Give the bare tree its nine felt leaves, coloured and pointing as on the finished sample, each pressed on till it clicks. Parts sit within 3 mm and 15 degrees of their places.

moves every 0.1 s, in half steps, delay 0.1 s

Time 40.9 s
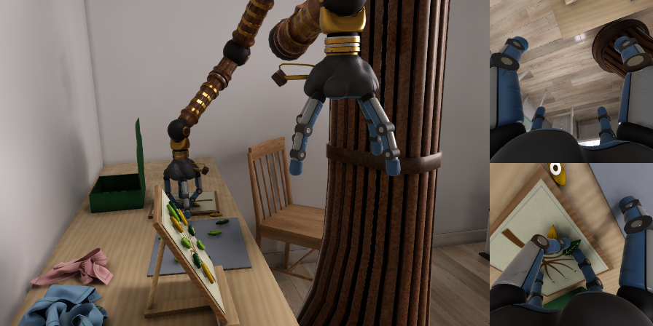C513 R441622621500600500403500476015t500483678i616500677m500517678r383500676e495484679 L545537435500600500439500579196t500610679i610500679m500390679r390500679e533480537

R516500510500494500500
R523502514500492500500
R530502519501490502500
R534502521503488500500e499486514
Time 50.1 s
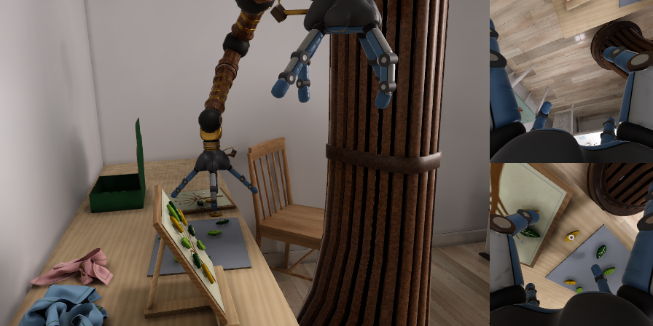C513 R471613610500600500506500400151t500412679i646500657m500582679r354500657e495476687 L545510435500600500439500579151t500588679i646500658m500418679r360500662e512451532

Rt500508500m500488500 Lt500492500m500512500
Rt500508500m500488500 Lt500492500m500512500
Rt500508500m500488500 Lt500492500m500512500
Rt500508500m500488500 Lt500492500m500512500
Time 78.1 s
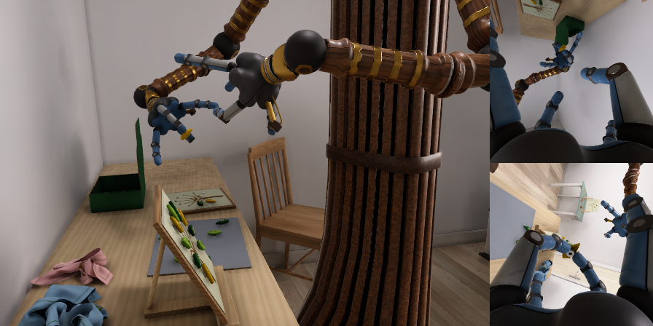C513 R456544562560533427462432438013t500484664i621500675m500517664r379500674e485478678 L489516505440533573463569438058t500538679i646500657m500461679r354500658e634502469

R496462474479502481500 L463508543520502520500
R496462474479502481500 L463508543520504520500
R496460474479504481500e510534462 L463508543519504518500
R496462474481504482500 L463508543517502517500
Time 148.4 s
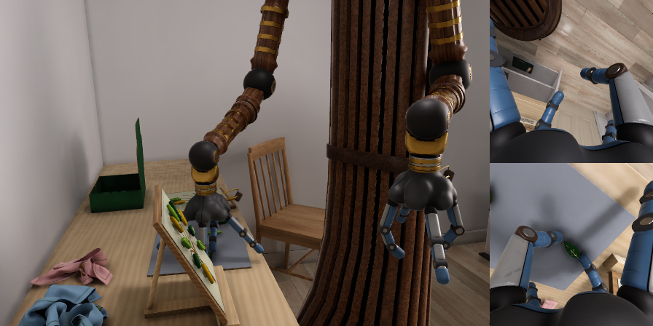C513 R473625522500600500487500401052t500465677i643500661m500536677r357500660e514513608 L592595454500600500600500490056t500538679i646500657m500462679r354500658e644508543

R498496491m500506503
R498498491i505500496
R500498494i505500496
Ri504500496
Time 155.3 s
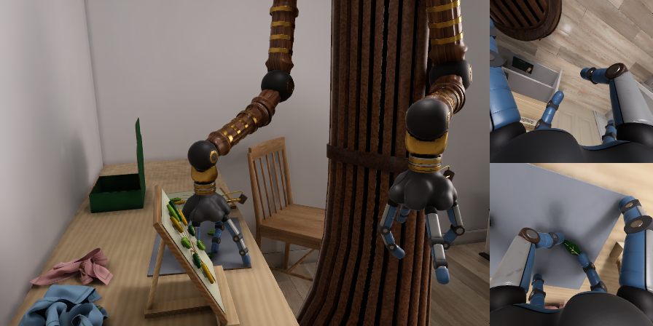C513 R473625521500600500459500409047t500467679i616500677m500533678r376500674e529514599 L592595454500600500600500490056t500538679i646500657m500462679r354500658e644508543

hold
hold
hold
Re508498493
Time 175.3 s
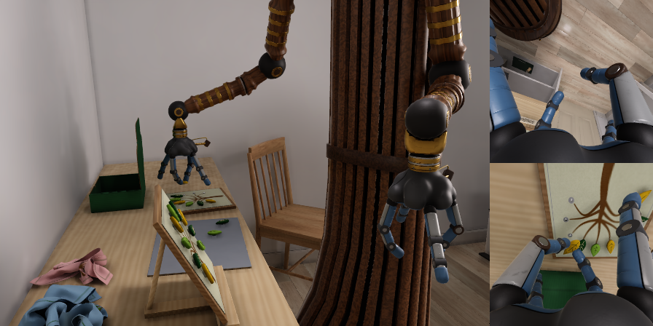C513 R434610663500600499452499412014t500483679i622500675m500517679r379500675e529497675 L592595454500600500600500490056t500538679i646500657m500462679r354500658e644508543

R502498499
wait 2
Rm500489495r502500500
hold
Rr502500501
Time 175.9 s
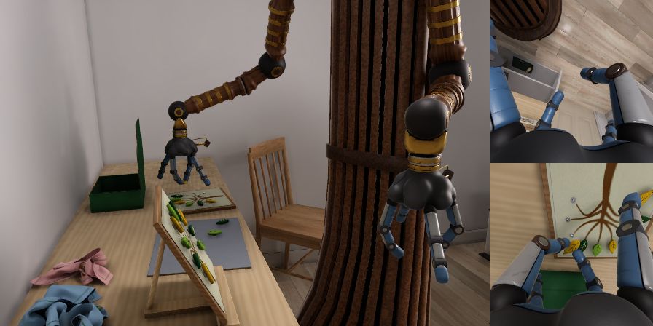C513 R434610664500600500452500412014t500483679i622500675m500517679r379500675e529497675 L592595454500600500600500490056t500538679i646500657m500462679r354500658e644508543

Rr504500502
hold
hold
hold
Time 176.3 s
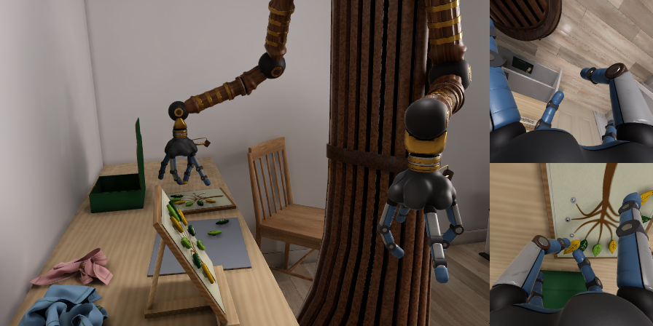C513 R434610664500600500452500412014t500484679i622500675m500517679r384500677e529497675 L592595454500600500600500490056t500538679i646500657m500462679r354500658e644508543

R503496497
hold
hold
hold
R502512499500498500500
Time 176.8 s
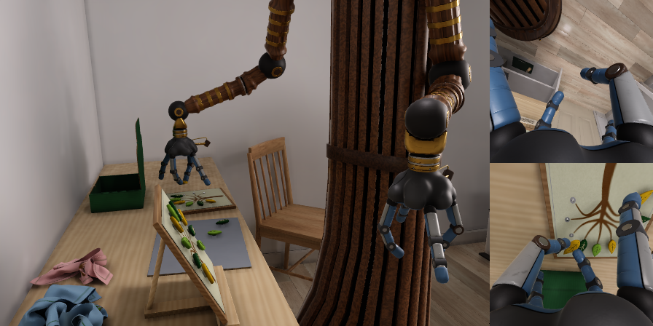C513 R434610664499600500452500412014t500484679i622500675m500517679r384500677e529497675 L592595454500600500600500490056t500538679i646500657m500462679r354500658e644508543

R502526499
R503534497
R503534497
R502528499500500500500
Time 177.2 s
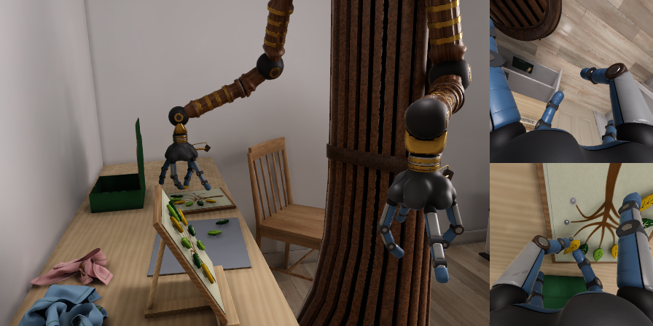C513 R434616663500600500452500412014t500484679i622500675m500517679r384500677e527498673 L592595454500600500600500490056t500538679i646500657m500462679r354500658e644508543

R502520499
R502514499
R502510499m501488493
R503508500
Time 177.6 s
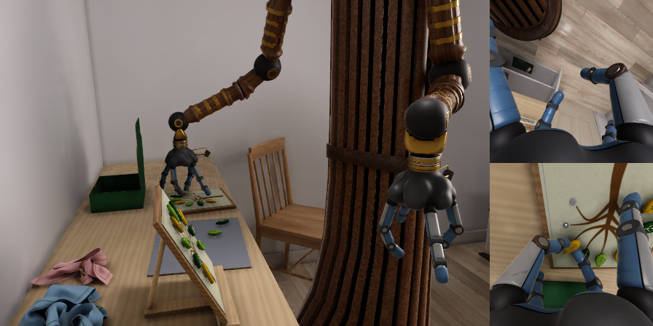C513 R434621663500600499452500412014t500484679i622500675m500518679r384500677e524499671 L592595454500600500600500490056t500538679i646500657m500462679r354500658e644508543

R503506500
R503506500
hold
hold
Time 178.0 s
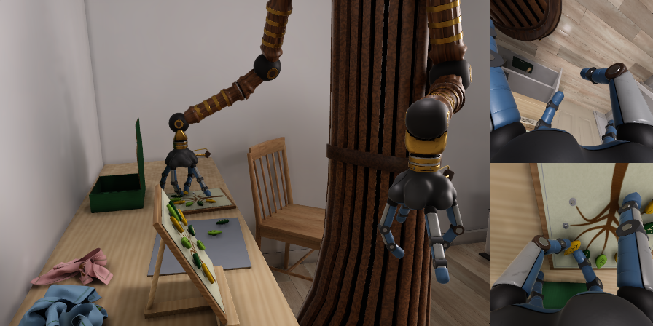C513 R434621663500600500452499412014t500485678i622500675m500519679r384500677e524499671 L592595454500600500600500490056t500538679i646500657m500462679r354500658e644508543

R503498500
R503494500t500506497m499487493
R501494502
R500494503
R501498502
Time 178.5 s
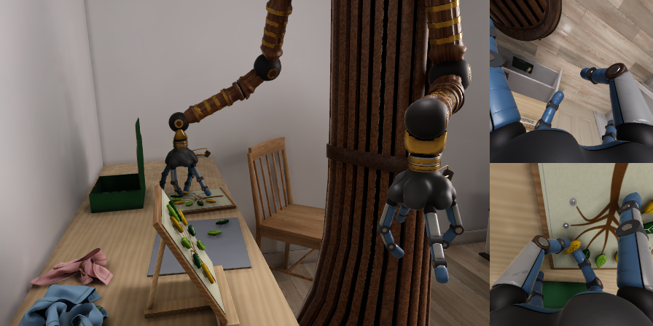C513 R434621663500600500452500412015t500484678i622500675m500518679r384500677e524499671 L592595454500600500600500490056t500538679i646500657m500462679r354500658e644509543

R502504499
R502506499
R502504499
R502502499
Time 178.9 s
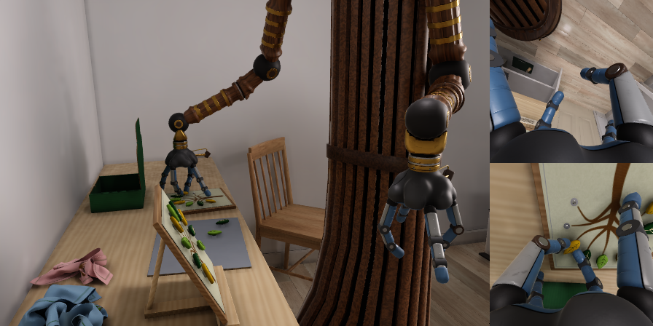C513 R434622664500600500452500412015t500484679i622500675m500518679r384500677e524499671 L592595454500600500600500490056t500538679i646500657m500462679r354500658e644508543

hold
hold
R502502499t500513492i509500495m500480488r497500498
R502504499t500520487m500470480r496500498
R502506499t500522486i506500496m500468478r498500499
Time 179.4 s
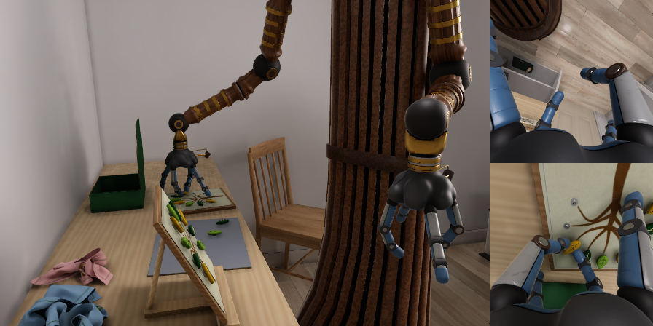C513 R434622664500600500452500412014t500484678i626500673m500517678r383500677e523499671 L592595454500600500600500490056t500538679i646500657m500462679r354500658e644508543

R502506499i500500499r501500500
R502510499i496500502r502500501
R502512499i495500503r502500501
R502514499i493500504m500468479
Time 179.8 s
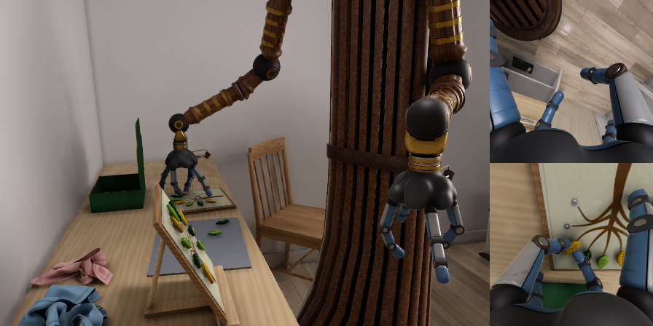C513 R434622664500600500452500412013t500484678i627500672m500517678r383500676e523499670 L592595454500600500600500490056t500538679i646500657m500462679r354500658e644508543

R502514499
R502516499
hold
Ri498500501
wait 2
R500512497t500511494m500483491
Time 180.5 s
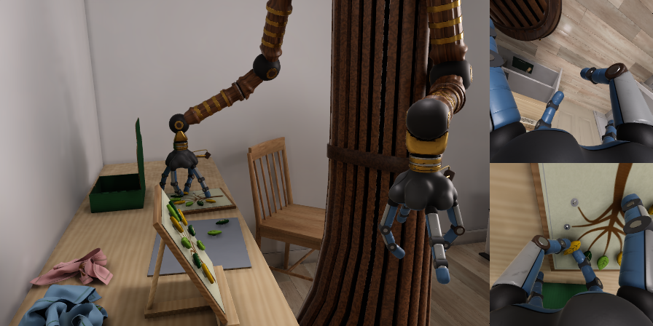C513 R434623664500600500452500412013t500484678i620500676m500517678r384500677e523499670 L592595454500600500600500490056t500538679i646500657m500462679r354500658e644508543

R500508497t500499500i501500500m500499500
R502502499m500501500
R502496499t500499500m500502500
R502480499t500499500m500503500
R505460496t500499499
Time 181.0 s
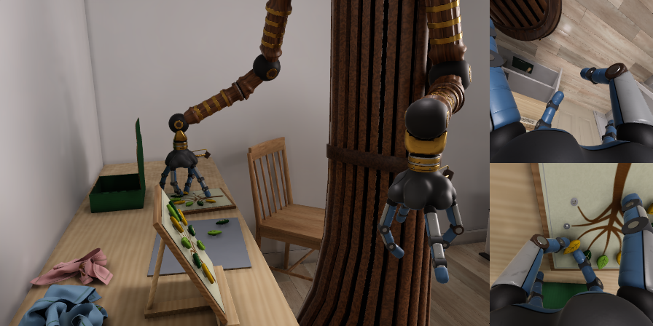C513 R434622664500600500452500412018t500481679i621500676m500519678r384500677e523499671 L592595454500600500600500490056t500538679i646500657m500462679r354500658e644509543

R511440485500498500500t500498499i504500497m500502500r495500497
R521430466500494500500t500497500i514500491m500502500r484500491
R538440437502478499500i517500488r480500488
R553458412500462497500t500498501i518500487r480500488
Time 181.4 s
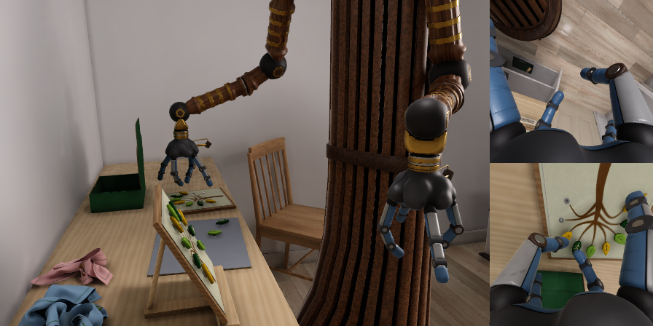C513 R437609658499600500456500410022t500479678i628500671m500521678r375500672e530498674 L592595454500600500600500490056t500538679i646500657m500462679r354500658e644508543

R561478397499456498500i513500490m500501501r485500489
R564492394499452498500i509500493r490500493
R563498392499450498500r496500496
R564502391497452497500i502500498r496500496
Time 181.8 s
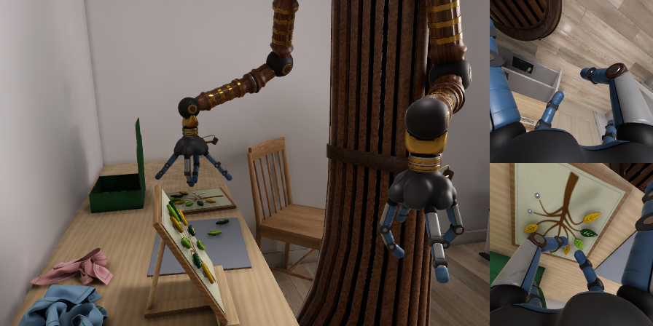C513 R450604636499600501490501401025t500478678i644500659m500522679r357500661e537496678 L592595454500600500600500490056t500538679i646500657m500462679r354500658e644508543

R563504392500452497500i501500499
R563506392499452498500
R563510395499452498500
R558514399499454498500
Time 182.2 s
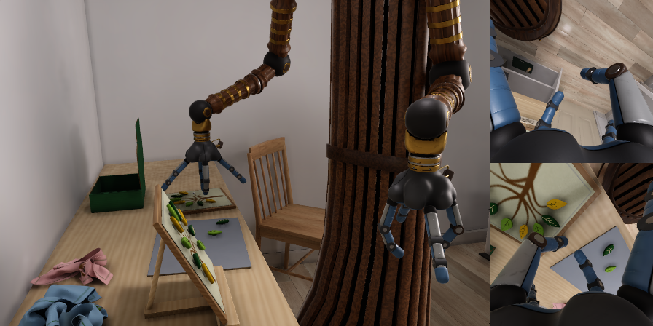C513 R463606612500600500527501404025t500478679i646500658m500522679r354500658e534495678 L592595454500600500600500490056t500538679i646500657m500462679r354500658e644508543

R553518409499464498500
R547518422499474498500
R537518439499484498500e483514475
R529516454
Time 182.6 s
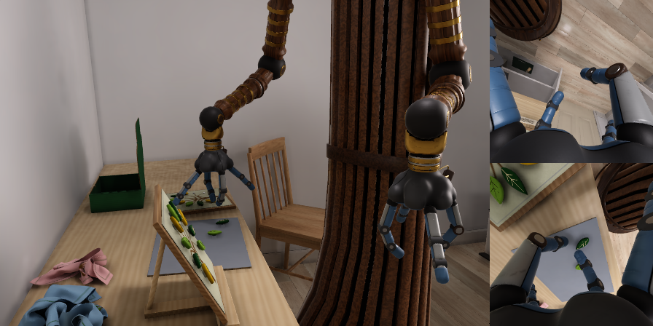C513 R474610593500600500551500414025t500478679i646500658m500522679r354500657e529499673 L592595454500600500600500490056t500538679i646500657m500462679r354500658e644508543

R521512466
R513506478
R508502491
hold
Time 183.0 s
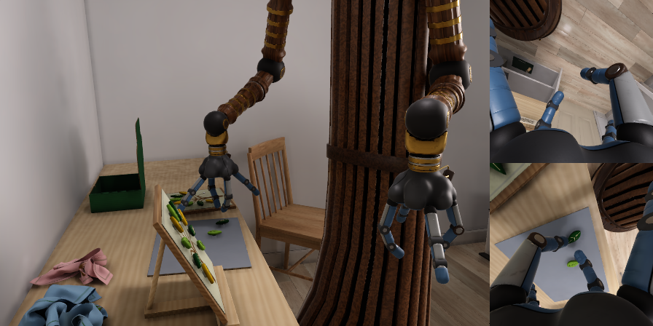C513 R478612586501600500552500414025t500478679i646500658m500522679r354500657e528501668 L592595454500600500600500490056t500538679i646500657m500462679r354500658e644508543

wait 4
R501500502
hold
R501500502
hold
hold
R503508500500498503500t500497501m500503500
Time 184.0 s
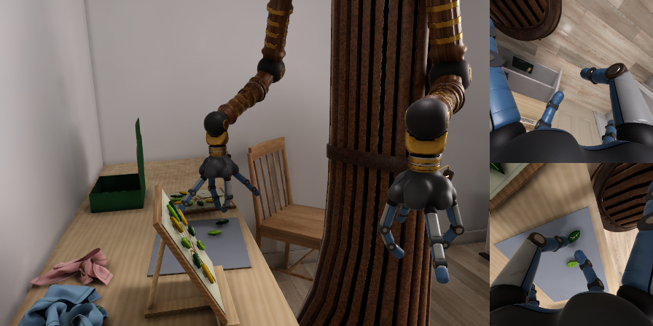C513 R478613586501600500552500414025t500478679i646500658m500522679r354500657e528501668 L592595454500600500600500490056t500538679i646500657m500462679r354500658e644509543

R504516502500496503500
R506524500500496500500t500497500
R507528499500496500500
R506528500
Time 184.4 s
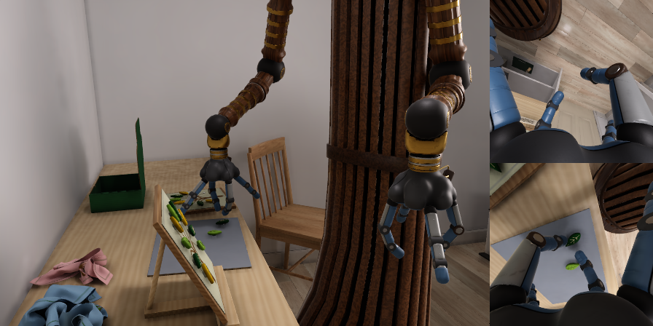C513 R478616586500600500554500416030t500475679i646500658m500525679r354500657e527502667 L592595454500600500600500490056t500538679i646500657m500462679r354500658e644508543

R504526502500498500500
R503522500
R503518500
R501512502
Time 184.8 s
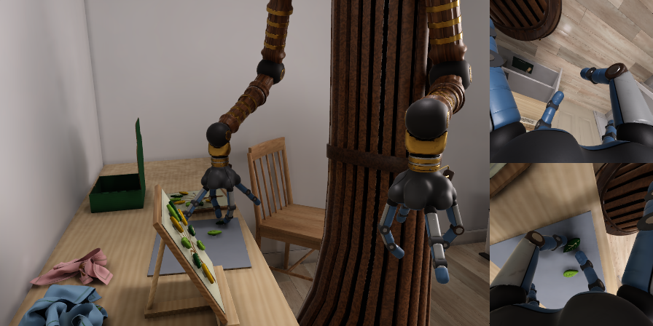C513 R479622586500600500555500416031t500475679i646500658m500525679r354500657e527503665 L592595454500600500600500490056t500538679i646500657m500462679r354500658e644508543

R501508502
hold
hold
hold
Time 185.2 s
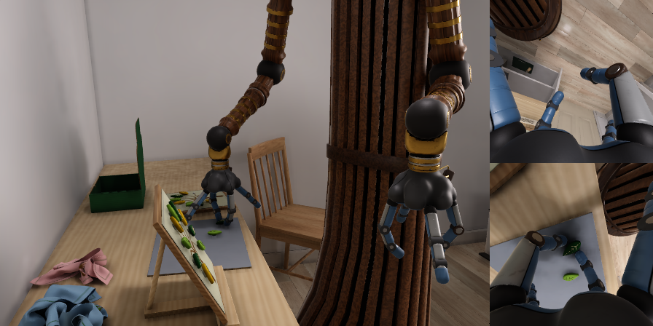C513 R479624586500600500555500416031t500475679i646500658m500525679r354500657e527503664 L592595454500600500600500490056t500538679i646500657m500462679r354500658e644508543

Rt500505500m500494500
hold
Rt500505500
Rt500505500m500494499
Rt500505500m500494499
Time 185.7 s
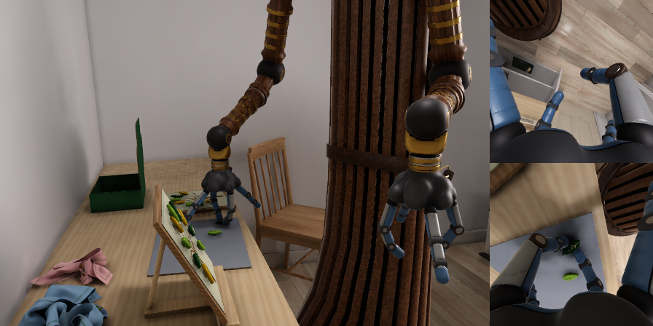C513 R479624586500600500555500416021t500480679i646500658m500520679r354500657e527503664 L592595454500600500600500490056t500538679i646500657m500462679r354500658e644509543

Rt500501500m500497499
Rt500503497i498500502m500493496r502500502
Rt500506495i492500506m500489493r507500506
Rt500509495m500488493r508500506
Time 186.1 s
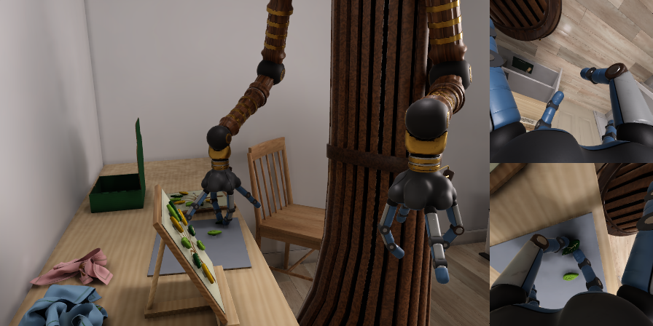C513 R479624587500600500555500416018t500480679i645500658m500518679r355500658e527503664 L592595454500600500600500490056t500538679i646500657m500462679r354500658e644508543

Ri492500506r508500506
Ri492500506m500490495r508500506
Ri492500505r508500505
R502488499i492500505r508500505
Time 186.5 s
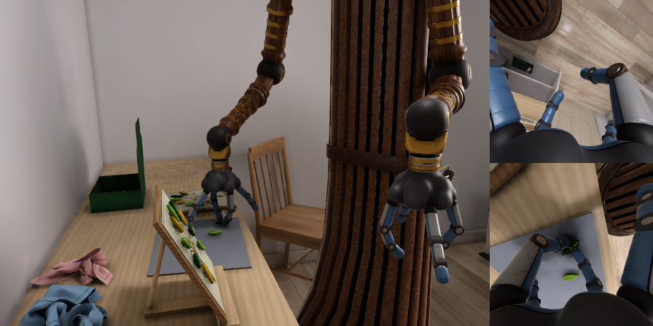C513 R479624586500600500555500416017t500481679i634500667m500517678r365500666e527503664 L592595454500600500600500490056t500538679i646500657m500462679r354500658e644509543

R502468499i492500505r508500505
R498446510500502500500i492500505r508500505
R492428528500508500500i492500504r508500504
R479430555500526500500i492500504r508500504
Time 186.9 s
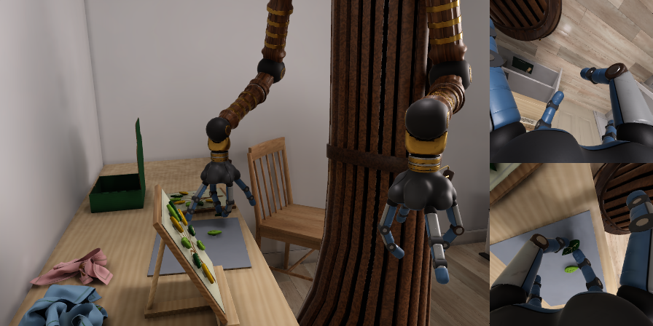C513 R478615588500600500554500416017t500481679i624500673m500517678r375500672e528502667 L592595454500600500600500490056t500538679i646500657m500462679r354500658e644509543

R466446583500554500500i493500504r507500504e542478543
R459466599500572500500
R456482607500578500500
R455494610500578500500
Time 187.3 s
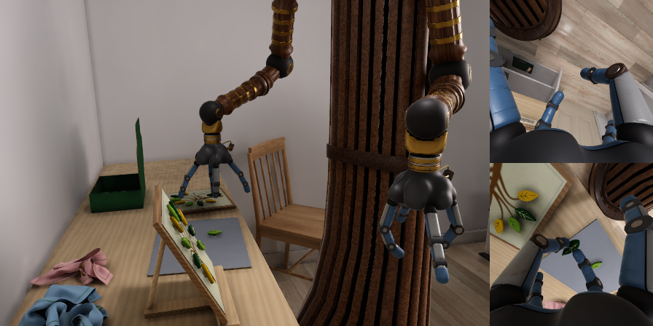C513 R471605606499600500513500401017t500481679i617500677m500517679r383500676e537497676 L592595454500600500600500490056t500538679i646500657m500462679r354500658e644509543

R454500609500578500500
R454500606500578500500
R456502605503576500500
R457504606503576500500e517518464
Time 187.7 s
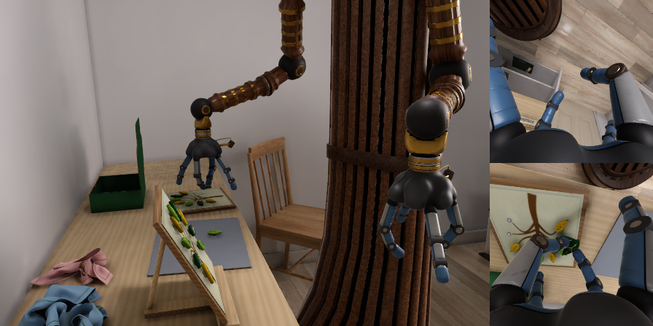C513 R460605631500600499454499411017t500481679i616500677m500517679r383500677e549499673 L592595454500600500600500490056t500538679i646500657m500462679r354500658e644509543

R456506607501578502500e504522459
R457508603501572502500e493524456
R461510595501562502500e480522459
R466510580503544500500
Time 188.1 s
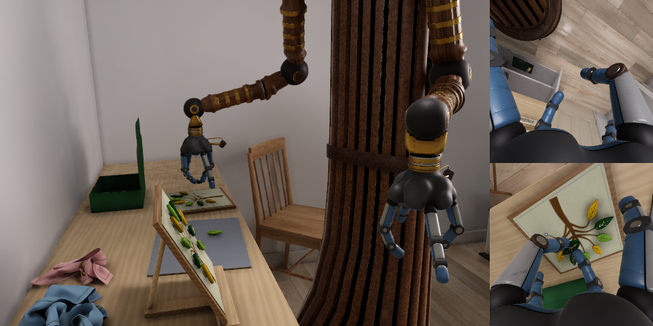C513 R450607654500600499413499451017t500481679i616500677m500517679r383500677e550504663 L592595454500600500600500490056t500538679i646500657m500462679r354500658e644509543

R471510565503522500500
R478508548
R486506533
R492502518
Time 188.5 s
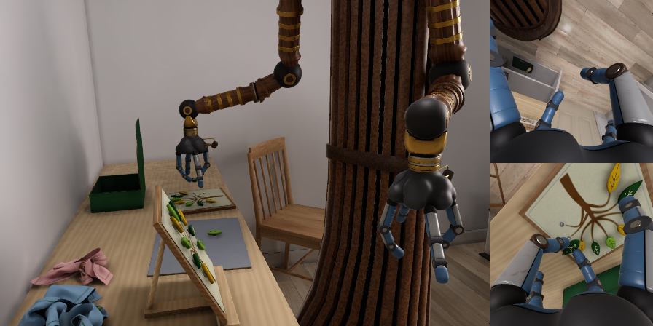C513 R445609667501600499406500465017t500481679i616500677m500517679r383500677e543506660 L592595454500600500600500490056t500538679i646500657m500462679r354500658e644508543

hold
hold
R502498499501500502500
R503498500
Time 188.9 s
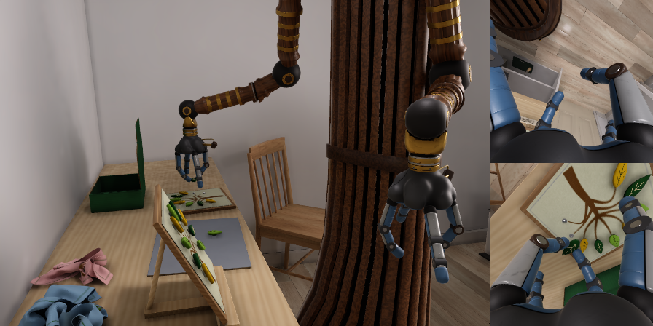C513 R444609669500600500407500464017t500481679i616500677m500517679r383500677e542506660 L592595454500600500600500490056t500538679i646500657m500462679r354500658e644508543

hold
hold
hold
R500512497
R500528497
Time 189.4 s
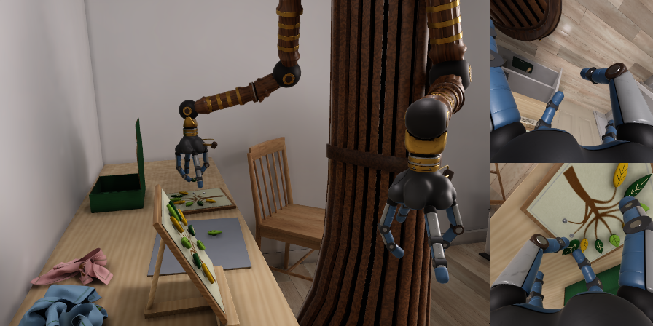C513 R444609669500600500407500465017t500481679i616500677m500517679r383500677e542506660 L592595454500600500600500490056t500538679i646500657m500462679r354500658e644508543

R499536498
R499536498501502502500
R500530497
R502522499
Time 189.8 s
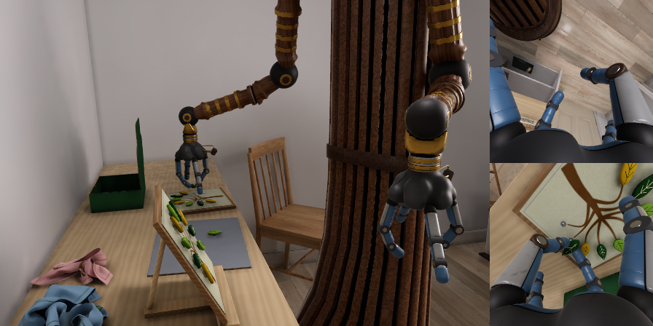C513 R443617669500600500406500465017t500481679i616500677m500517679r383500677e539506658 L592595454500600500600500490056t500538679i646500657m500462679r354500658e644508543

R503514500
R503508500
R503508500
R503508500
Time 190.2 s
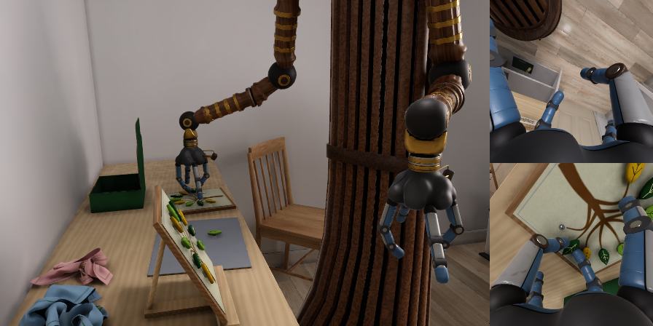C513 R443621669499600500406500465017t500481679i616500677m500517679r383500677e538507658 L592595454500600500600500490056t500538679i646500657m500462679r354500658e644508543

hold
hold
Rt500510494i501500499m500486493r499500499
R500504500t500517490i503500498m500476486r497500498
R500506500t500522486i502500499m500470480r498500499
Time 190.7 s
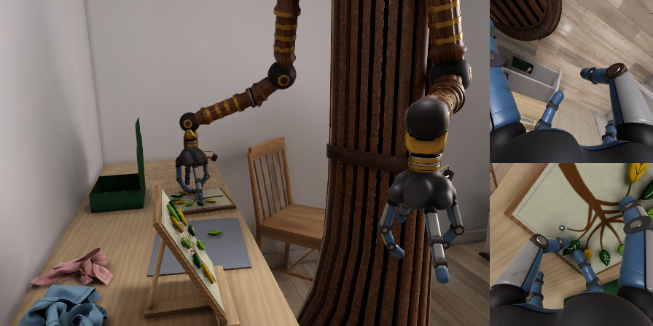C513 R443622669499600500406499465016t500482678i616500677m500518679r383500676e537507657 L592595454500600500600500490056t500538679i646500657m500462679r354500658e644508543

R502508499i501500500m500469479r501500500
R502510499i498500501r502500501
R502512499
R502514499m500470480r501500501
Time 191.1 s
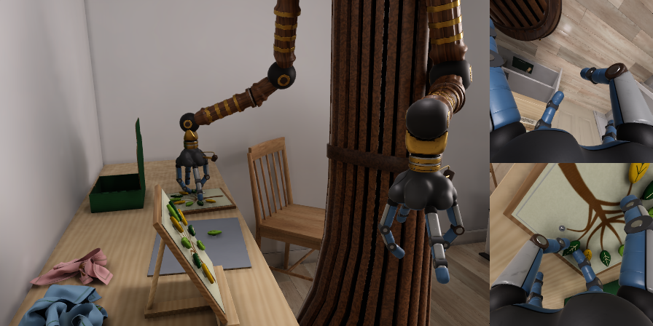C513 R443622669499600500406499465015t500483677i617500676m500517678r383500676e537507657 L592595454500600500600500490056t500538679i646500657m500462679r354500658e644508543

R502514499
R500516500t500521487m500469478
R500518500
hold
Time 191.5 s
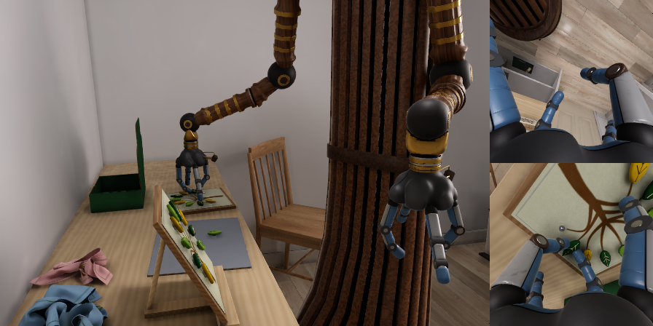C513 R444623669499600500406499465015t500482677i616500677m500517678r384500677e537507657 L592595454500600500600500490056t500538679i646500657m500462679r354500658e644508543

hold
R500512500t500516491m500476485
R500508500t500505497m500491496
R500504500t500499500m500501500
R502496499t500499500
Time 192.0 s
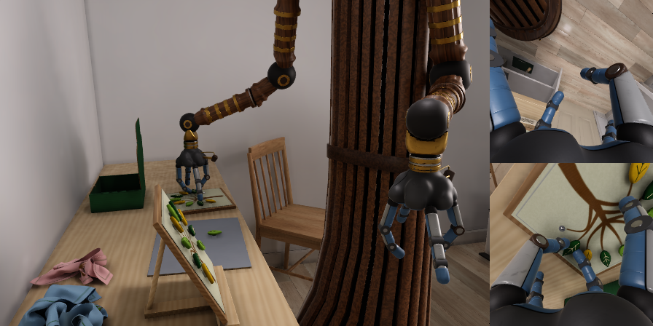C513 R443623669499600500406500465017t500482678i616500677m500518678r384500677e537507657 L592595454500600500600500490056t500538679i646500657m500462679r354500658e644508543

R502480499499500498500t500499500m500502500
R502458496t500499499
R507438481502496499500t500499500i505500497m500503500r495500497
R514428458502492499500t500498501i516500491r483500491
